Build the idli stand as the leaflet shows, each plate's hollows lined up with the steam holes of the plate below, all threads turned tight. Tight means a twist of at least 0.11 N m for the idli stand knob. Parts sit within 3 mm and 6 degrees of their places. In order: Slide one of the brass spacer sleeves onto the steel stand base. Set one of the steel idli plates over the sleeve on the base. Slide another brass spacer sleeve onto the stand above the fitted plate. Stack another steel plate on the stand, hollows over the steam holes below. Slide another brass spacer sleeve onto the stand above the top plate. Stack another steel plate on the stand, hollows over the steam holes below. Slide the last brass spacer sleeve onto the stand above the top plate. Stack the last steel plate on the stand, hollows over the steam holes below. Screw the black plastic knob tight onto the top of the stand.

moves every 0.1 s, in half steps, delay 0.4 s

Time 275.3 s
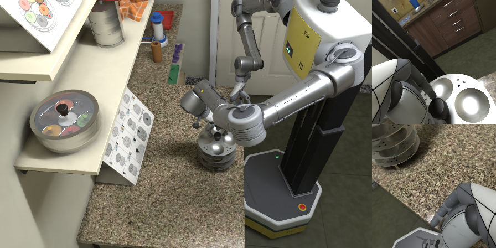C550 R566808533553572455415547476013t515530634i516572636m507547580r489544571e569729644 L525777470500600499402500481024t514477634i516421635m507453580r489457571e541686407

L503498500502398501500e552476442
L503498500503410503500
L501498498503424503500
L504500501503430503500
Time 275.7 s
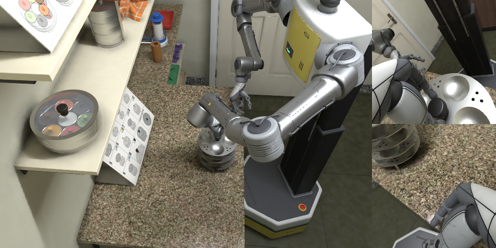C550 R567808533553572455415547476013t515530634i516572636m507547580r489544571e569729644 L525778469500600499441499419024t514477634i516421635m507453580r489456571e550684392

L506498502502430501500e563562454
L507498504504428501500
L506500500503422503500
L504498498500408503500
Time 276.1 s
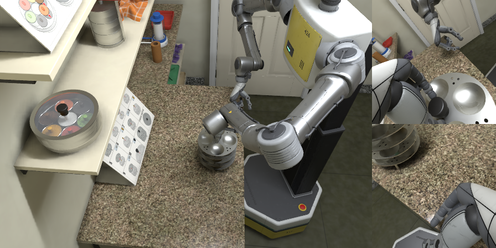C550 R567808533553572455415547476013t515530634i516572636m507547580r489544571e569729644 L525778469500600498492498400024t514477634i516421635m507453580r489456571e559679383

L503500500500396503500
L500498500499390504500
L499500502499390504500
L499500502499390504500e512622576
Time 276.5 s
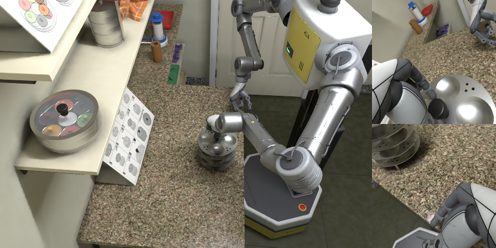C550 R567808532553572455415547476013t515530634i516572636m507547580r489544571e569729644 L526777469501600499549499413024t514477634i516421635m507453580r489456571e574696374

L502500501497392503500
L502498501497392503500
L503498500499408502500e483584604
L504498501497446500500
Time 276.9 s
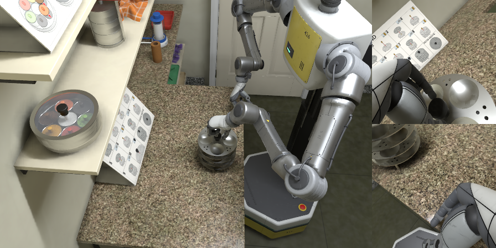C550 R567808533553572455415547476013t515530634i516572636m507547580r489544571e569729644 L525777469501600500593499462024t514477634i516421635m507453580r489456571e587725379

hold
hold
hold
hold
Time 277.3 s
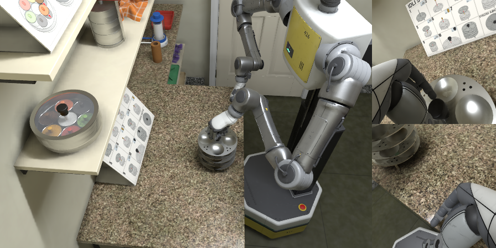C550 R566808533553572455415547476013t515530634i516572636m507547580r489544571e569729644 L525778469500600502594499534024t514477634i516421635m507453580r489456571e586745398

Lt500499500
Lt501496500i500504500
Li500505500
Lt501496500
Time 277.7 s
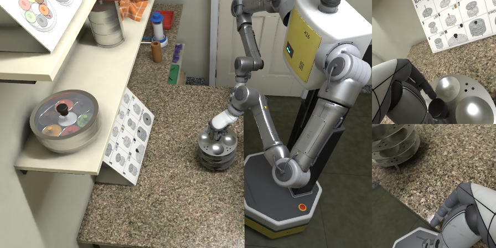C550 R567808533553572455415547476013t515530634i516572636m507547580r489544571e569729644 L525777469500600500591500541024t514477634i516421635m507453580r489456571e585747401

Lt501496500i500505500
Li500505500
Lt500501500i500501500
Lt500493498i501508498m500500499r500500499
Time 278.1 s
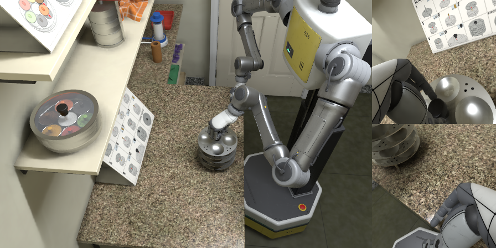C550 R567808533553572455415547476013t515530634i516572636m507547580r489544571e569729644 L525777469500600500591500541019t515474634i516424635m507453580r489456571e585747401

Lt501482495i502517495m500500497r500500497
Lt502474492i503525491m500500496
Lt502476493i504524492r500500497
L501502498500510500500t502475492i504524491m500500497r500500497
L501506498500524500500t502475492i504524492m500500497r500500497
L501508498500540500500t502475492m500500497r500500497e507464454
L503506497500552500500t502475492m500500497r500499497e509450440
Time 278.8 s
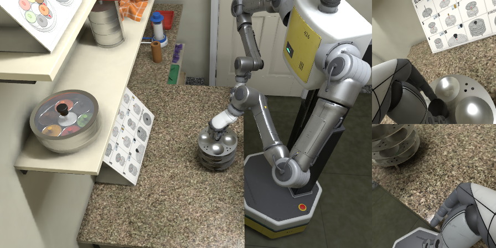C550 R567808533553572455415547476013t515530634i516572636m507547580r489544571e569729644 L525777469500600500591500541014t515471634i516428635m507453577r489456568e585747401

L503506497500568500500t502475492m500500497r500499497
L501506498500582500500t502476492m500500497r500499497
L503508497501594498500t502475492m500500497e505404420
L503506497501600498500t502475492m500499498r500499498e492388425
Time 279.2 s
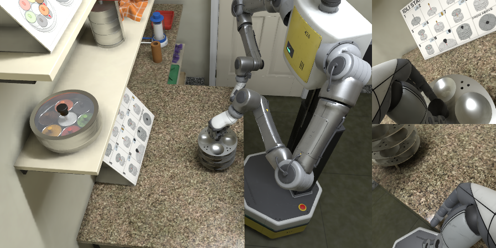C550 R567808533553572455415547476013t515530634i516572636m507547580r489544571e569729644 L525778469500600500596500527014t515471634i516429635m507453574r489456565e585744397

L503506497501602498500t501475492m500499498
L503508497501604498500t501476493m500499499r500498499
L504508498503604497500t501475493m500499499
L503508500503600497500t501476493e401342515
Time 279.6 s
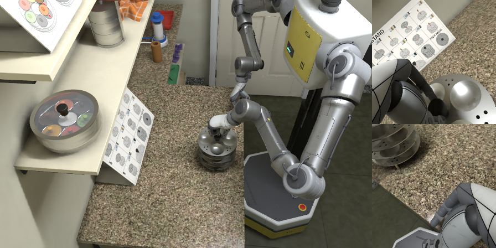C550 R567808533553572455415547476013t515530634i516572636m507547580r489544571e569729644 L525778469500600499593500464014t515471634i516428635m507453569r489455561e586728382

L503506500503588497500t501475492e386336545
L503506497501572498500t501475492
L501506496498560499500t501475492e420410561
L500506497498550499500t501475492
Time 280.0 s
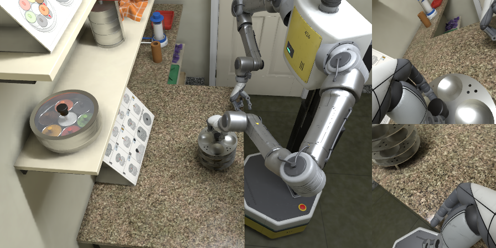C550 R567808532553572455415547476013t515530634i516572636m507547580r489544571e569729644 L525778469499600499545499410015t515471634i516428635m507452568r489453560e577702374

L503506497500540497500t501476492
L503506497501524498500t501475492
Lt501476492
Lt501476492
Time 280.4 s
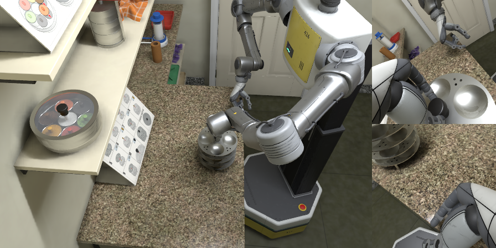C550 R567808533553572455415547476013t515530634i516572636m507547580r489544571e569729644 L525778469499600500496500400015t515470634i516428635m507451568r489453560e558674383

Lt501476492
L503498500500500500500t501476492
Lt501476492
Lt501476492
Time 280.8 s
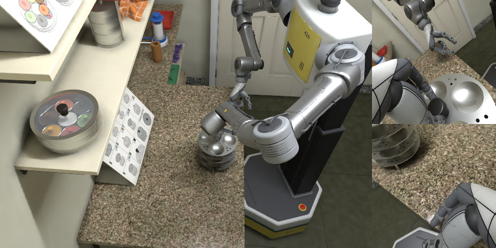C550 R567808533553572455415547476013t515530634i516572636m507547580r489544571e569729644 L525778469500600501482500402014t515470634i516428635m507451568r489453560e556676385

Lt501476492
Lt500476492i504525491
L503498500t500476492
Lt500476492
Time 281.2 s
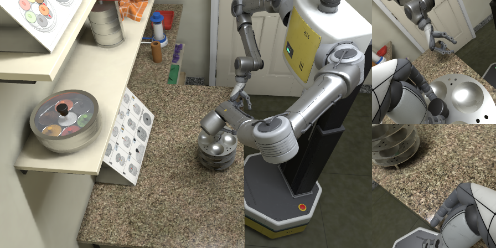C550 R567808533553572455415547476013t515530634i516572636m507547580r489544571e569729644 L525778469500600500482500402015t515470634i516428635m507451568r489453560e556676385

Lt500476492
Lt500476492
Lt500484496i503517495
Lt500496499i501504499
Lt500501500i500499500
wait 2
Lt500501500i500499500
Lt499503500i500497500
Lt499505500i500495500m500501505r500502504
Li500497500m500501506r500503507
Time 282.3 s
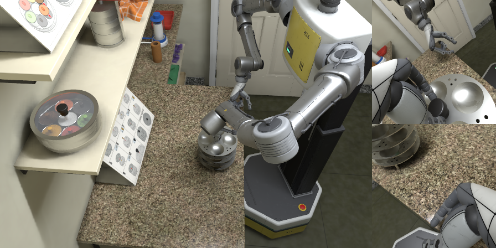C550 R567808533553572455415547476013t515530634i516572636m507547580r489544571e569729644 L525778469500600500482500402018t515472634i516426635m507451568r489453560e556675385

Lm499500506r500503507
L503500500500496500500m499500506r500501506
L501498498497484500500m500500506r500501504
L500498497497470500500m500500502r500500503
L501498498500458500500t500499500m500500502e517500483
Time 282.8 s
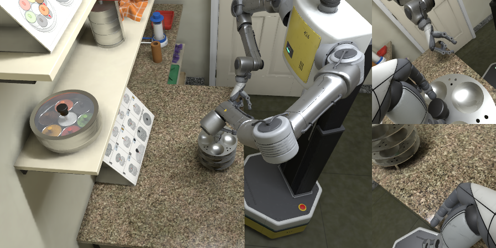C550 R567808533553572455415547476013t515530634i516572636m507547580r489544571e569729644 L525778469500600500482500402024t514477634i516422635m507452573r489456565e556675385

Re496500499 L506498502503450500500m500500502r500500501e547550456
L507498501502444501500m500500502
L507500498502432501500
L503502497500416503500
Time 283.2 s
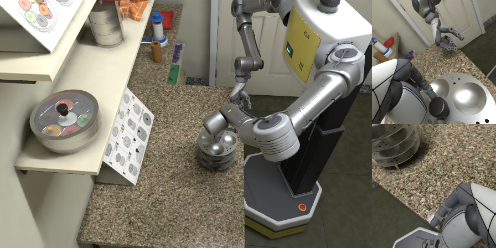C550 R567808533553572455415547476013t515530634i516572636m507547580r489544571e569729644 L525778469500600499497499400024t514477634i516421635m507453578r489457570e556673385

L501500498500406503500
L500498497500406503500
L500498497502434504500
L500500497500468503500
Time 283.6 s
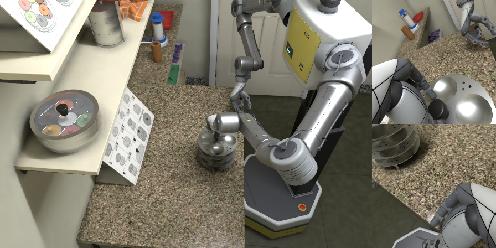C550 R567808533553572455415547476013t515530634i516572636m507547580r489544571e569729644 L526777470501600499532499405024t514477634i516421635m507453580r489457571e569688376

hold
hold
L501498498499500502500
L503498500
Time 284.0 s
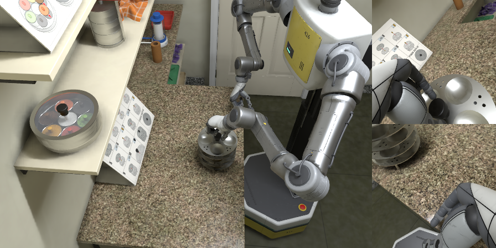C550 R567808533553572455415547476013t515530634i516572636m507547580r489544571e569729644 L525777469501600500579500439023t514477634i516421635m507453580r489457571e584714375

Lt500498500i500503500
Lt500496500i500505500
Li500505500
Lt500497500i500505500
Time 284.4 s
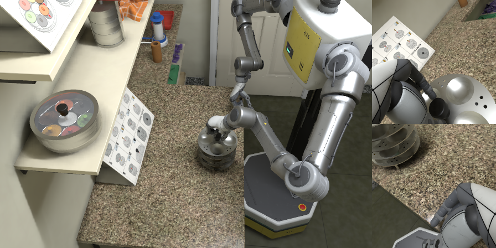C550 R566808533553572455415547476013t515530634i516572636m507547580r489544571e569729644 L525777469500600500582500442023t514477634i516421635m507453580r489457571e584715375

Lt500497500i500506500
Li500501500
Li501505499
Lt501488497i502514496m500500498r500500498
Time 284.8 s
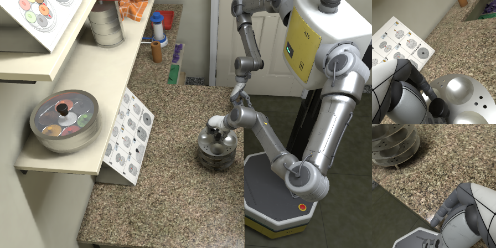C550 R567808533553572455415547476013t515530634i516572636m507547580r489544571e569729644 L525777469500600500582500442018t515473634i516426636m507453580r489457571e584716375

Lt502479494i504523493m500500496r500500497
Lt502476492i504526491r500500497
L503500500500506500500t502476492m500500497r500500497
L504504501500518500500t502476493i503526491m500500497r500500497
L504508501500532500500t502476493m500500497r500500497
L504508501500546500500t502476493m500500497r500500497
L504508501498560499500t502476492m500500497r500499497
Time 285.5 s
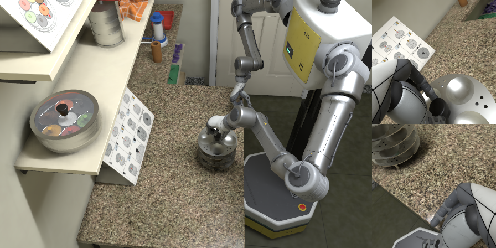C550 R566808533553572455415547476013t515530634i516572636m507547580r489544571e569729644 L525777469500600500582500442014t515471634i517429635m507453576r489457568e584716375

L504508501500574497500t502476492m500500497r500499497e425382508
L504508501500578497500t502476492m500500497e407364526
L506508500501568498500t502476492m500499497r500499498
L506508500500556497500t502476492
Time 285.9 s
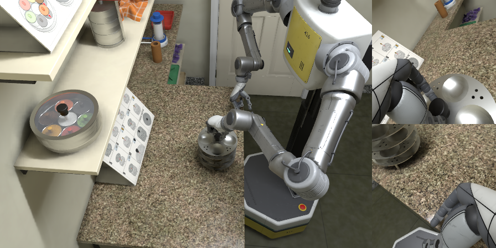C550 R567808533553572455415547476013t515530634i516572636m507547580r489544571e569729644 L525778469499600500564500423014t515471634i516429635m507452572r489457564e582709374

Re499500502 L503508497500548497500t502476492i504525491r500499499e416396568
Re497500500 L501508496497548497500t502476493r499498499e443450552
L503508497497560500500t502476493e477526525
L505508497498578499500t502476493e485564518
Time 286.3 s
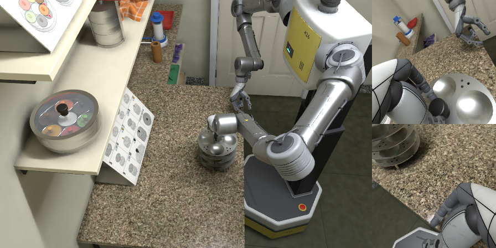C550 R566808533553572455415547476013t515530634i516572636m507547580r489544571e569729644 L525778469499600500519501402015t515471633i516429635m507452568r489455561e566684377

L504506495500590497500t502476493e473562532
L504508498500598497500t502476493
L504506498498602499500t502477493e448534568
L504506498497604497500t502477493
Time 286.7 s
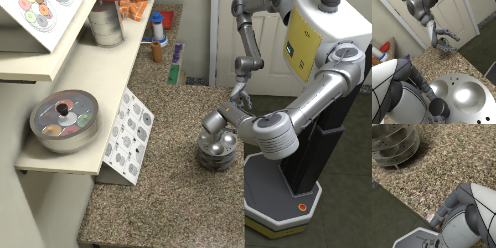C550 R567808533553572455415547476013t515530634i516572636m507547580r489544571e569729644 L525778469499600499487499401015t515471633i516429635m507451568r489453560e555673386

L504508498496598499500t502477493e448512577
L504506495497586500500t502477493e456510570
L504506495498570499500t502477493
L504508495498556499500t502477493
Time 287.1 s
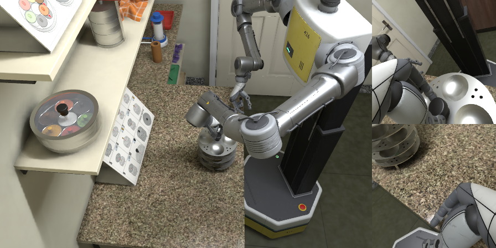C550 R566808533553572455415547476013t515530634i516572636m507547580r489544571e569729644 L525778469499600501428500431014t515470633i516428635m507451568r488453560e549683394

L503506497497536500500t501477493
Lt501476493
L502506494500504500500t501477493
Lt501476493
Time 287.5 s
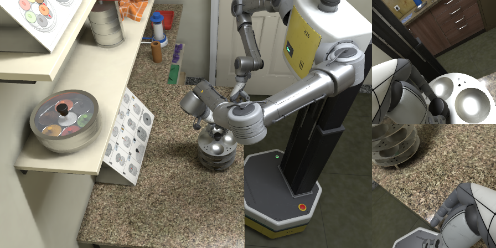C550 R567808533553572455415547476013t515530634i516572636m507547580r489544571e569729644 L525778470500600500401500489014t515470634i516428635m507451568r488453560e541684407

Lt501476493
L501500498500500500500t501476493
Lt501476492
L503500497t501476492
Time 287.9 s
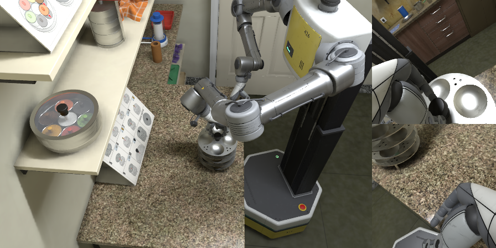C550 R567808533553572455415547476013t515530634i516572636m507547580r489544571e569729644 L525778470500600500400500501015t515470634i516428635m507451568r488453560e539684410

Lt501477492
Lt501476492
L503498500t501477493
Lt501477493
Lt501476492
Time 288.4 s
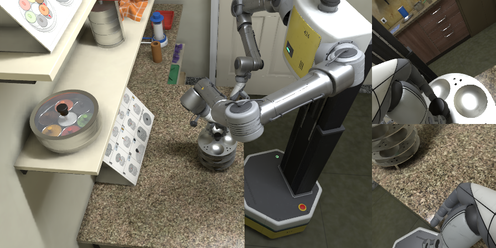C550 R566808533553572455415547476013t515530634i516572636m507547580r489544571e569729644 L525778470500600500400500501014t515470634i516428635m507451568r488453560e539684410

Lt501476492
Lt500484496i503517495
Lt500496499i501504499
Lt500501500i500499500
hold
Lt500501500
Li500499500
Lt499503500i500497500
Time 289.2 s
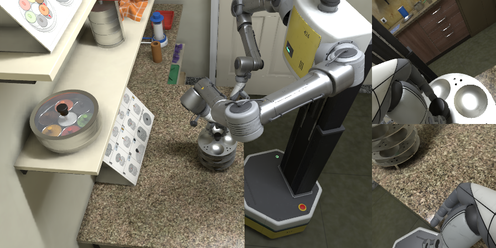C550 R567808533553572455415547476013t515530634i516572636m507547580r489544571e569729644 L525778470500600500400500501016t515471634i516427635m507451568r488453560e539684410

Lt499505500i500495500m500501504r500502504
Lt499504500m500501506r500501505
Li500498500m500500506r500501506
L503500497500496500500m500500507r501501506
L503500497499484502500m500500506r501501505
L503498497499462502500m500500502r501502504
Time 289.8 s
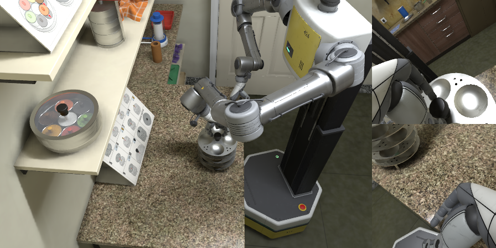C550 R567808533553572455415547476013t515530634i516572636m507547580r489544571e569729644 L525778470500600500400500501023t514476634i516422636m507452570r488454562e539684410

L504498495500430500500m500500502e527502452
L504498495502402501500
L503498497502388501500e553496422
L503498497502386501500e556488424
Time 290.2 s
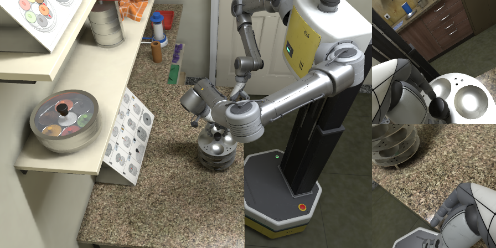C550 R566808533553572455415547476013t515530634i516572636m507547580r489544571e569729644 L525778470500600499400499493024t514477634i516421636m507453578r489455569e539684409

L503500497502386501500e555476431
L504500498503392503500
L503498500503412503500e526452469
L503498500503432503500
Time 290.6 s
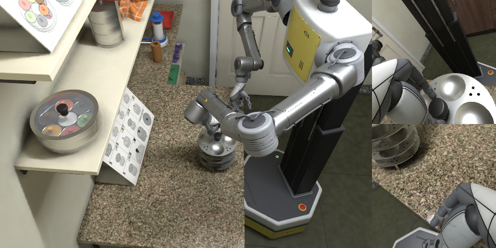C550 R566808533553572455415547476013t515530634i516572636m507547580r489544571e569729644 L525778469500600498428499431024t514477634i516421636m507453579r490457571e547684397

Re496502502 L503496503504442501500e526494475
L508496506503442500500e565570445
L510500501502430501500
L507502495500418503500
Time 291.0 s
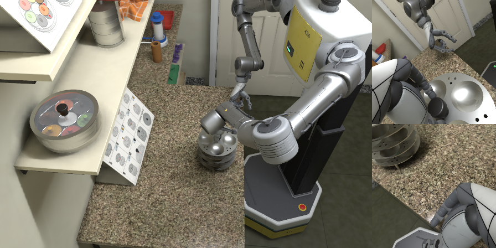C550 R567808532553572455415547476013t515530634i516572636m507547580r489544571e569729644 L525778469500600498489498401024t514477634i516421636m507453579r490457571e556676386

L504500495502406504500
L501500498502394504500
L498498499500414506500
L497498500499454504500
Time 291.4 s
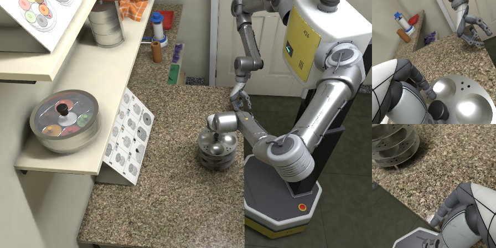C550 R566808533553572455415547476013t515530634i516572636m507547580r489544571e569729644 L526778470501600499534498406024t514477634i516421636m507453579r490457571e567686377

hold
hold
L503500497
hold
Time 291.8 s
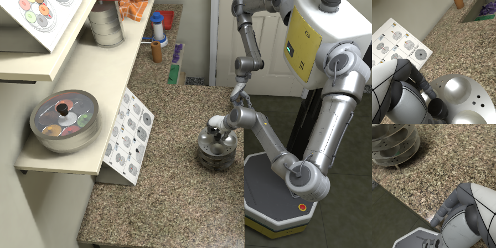C550 R567808532553572455415547476013t515530634i516572636m507547580r489544571e569729644 L526777469501600501580500440024t514477634i516421636m507453579r490457571e584715375

hold
L503500500
L503500500
hold
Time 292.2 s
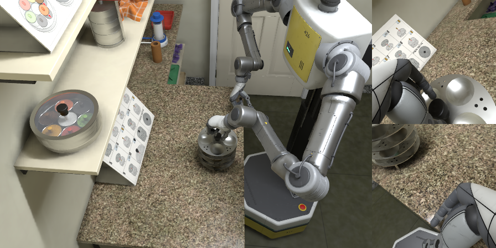C550 R566808533553572455415547476013t515530634i516572636m507547580r489544571e569729644 L525778469500600500583500445024t514477634i516421636m507453579r490457571e585717376

hold
Lt500498500i500503500
Lt500496500i500506500
hold
Lt500496500i500506500
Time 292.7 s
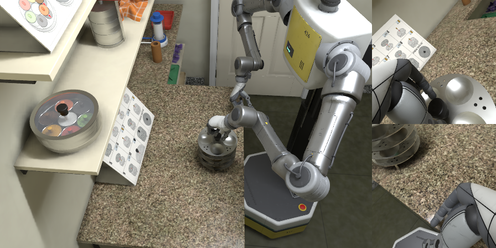C550 R567808533553572455415547476013t515530634i516572636m507547580r489544571e569729644 L526778469500600500583500445024t514477634i516421636m507453579r490457571e585717376

Lt500497500i500501499
Lt500497500
Lt500501500i501503499
Lt501491498i502513498m500500499r500500499
Lt501482495i503522494m500500496r500500497
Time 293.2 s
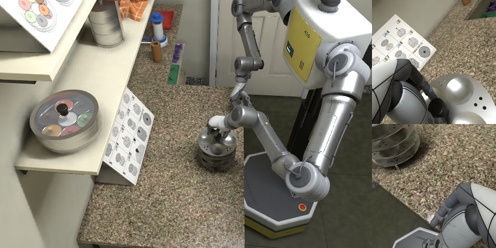C550 R567808533553572455415547476013t515530634i516572636m507547580r489544571e569729644 L526778469500600500583500445018t515473634i516426636m507453579r490457571e585717376

Lt502476492i504527491
L504500498500504500500t502476492m500500497r500500497
L504504498500514500500t502476492m500500497r500500497
L504508498500526500500t502477493m500500497r500500497
L504508498500542500500t502477493m500500497r500500497e475448489
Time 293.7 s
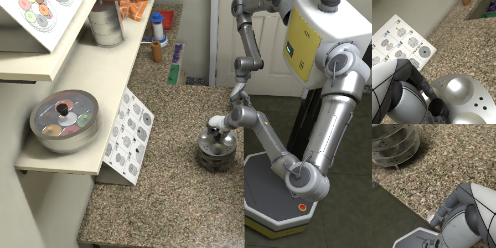C550 R566808533553572455415547476013t515530634i516572636m507547580r489544571e569729644 L525778469500600500583500445015t515471634i516428635m507453577r490457569e585717376

L504508498500554497500t502477493m500500497r500499497
L504508501500568497500t502477493m500500497r500499497
L506508500500576497500t502477493m500500497
L504506498501570498500t502477493m500499497r499499498
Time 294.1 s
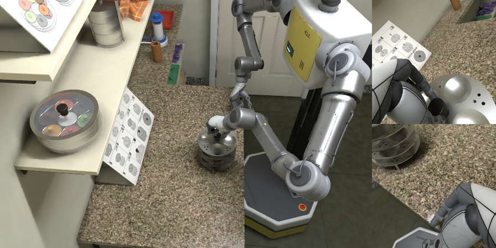C550 R567808533553572455415547476013t515530634i516572636m507547580r489544571e569729644 L525778469499600500576501435014t515470634i517428635m507452573r490457565e585715375

L504506498500558497500t502477492
L504508498500552497500t502477492r499499499
Re498500499 L504508495498552499500t502477493r500498499e416402568
L502508494497552500500t502477493e450466544
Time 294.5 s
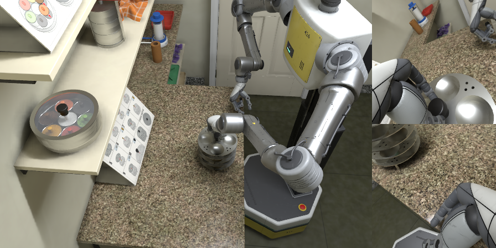C550 R567808532553572455415547476013t515530634i516572636m507547580r489544571e569729644 L525778469499600500536500407014t515470634i517428635m507452569r490456562e574696374

L503506497498556499500t502477493e479526522
L504506495500560497500t502477493
L504506495500564497500t502477493
L505506497498566499500t502477493
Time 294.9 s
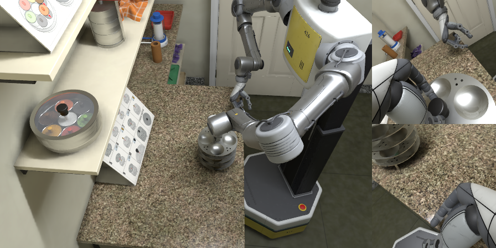C550 R567808533553572455415547476013t515530634i516572636m507547580r489544571e569729644 L525778469499600500499500400015t515470633i517428635m507451568r489454560e558673384

L504506498498560499500t502477493
L505506497498548499500t502477493e474514531
L504506495498528499500t502477493
Lt502477493
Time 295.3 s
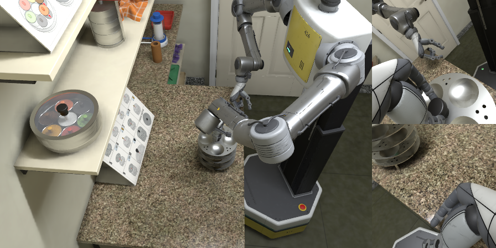C550 R567808533553572455415547476013t515530634i516572636m507547580r489544571e569729644 L525778469499600500458500409014t515470633i517428635m507451568r489453560e554679387

Lt502477493
Lt502477493i504526491
L504506495500502500500t502477493
L504506495500514500500t502477493
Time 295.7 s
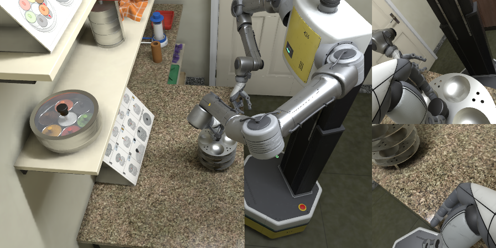C550 R567808533553572455415547476013t515530634i516572636m507547580r489544571e569730644 L525778469500600500434500425015t515470633i517428635m507451568r489453560e550682393

L504506495500526500500t502477493
L504506495498532499500t502477493
L504506495497534500500t502477493
L504506495499532502500t502477493
L504506495500526500500t502477493e484506525
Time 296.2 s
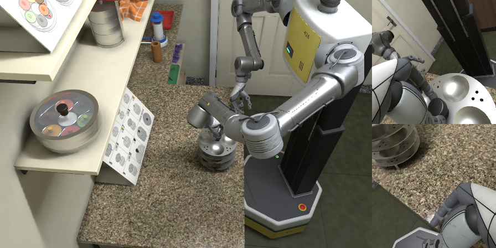C550 R567808533553572455415547476013t515530634i516572636m507547580r489544571e569730644 L525778469500600500430500429015t515470633i517428635m507451568r489453560e549682393

L504506495500522500500t502477493
L504508495500522500500t502477493
L504508495500524500500t502477493
L504508495498524499500t501477493
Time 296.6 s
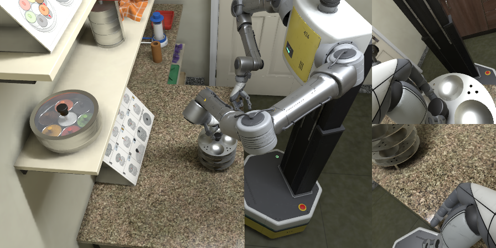C550 R566808533553572455415547476013t515530634i516572636m507547580r489544571e569730644 L525778469500600500416500445015t515471633i516428635m507451568r489453560e546683398

L504508495497524500500t501477493
L504510495499524502500t502477493
L504510495500524500500t502477493
L504510495500524500500t501477493
